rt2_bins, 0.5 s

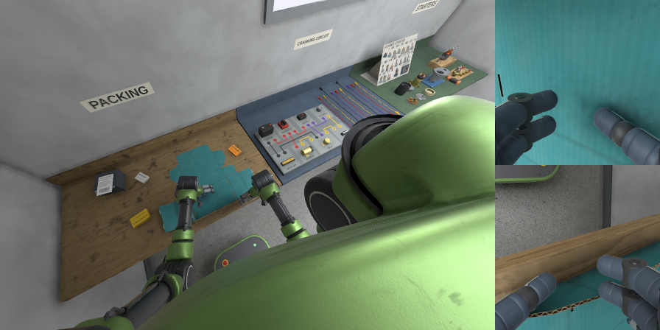R 332 -152 69, 8 57 -81, -4 82 57, 33, tips 0 -26 146, 12 24 146, -12 24 147. L 485 10 29, 9 -49 -86, 7 87 -49, 29, tips 0 22 145, 12 -24 147, -12 -24 147. Base. Camera 88 -31 920, 44 -24 -87, -48 -88 0

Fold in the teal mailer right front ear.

0 173 134 142 128 128 128 188 128 128 128 128 128 128 128 128 128 128 128 128 128 128 128 167 128 131 128 128 128 128 128 128 128 128 128 128
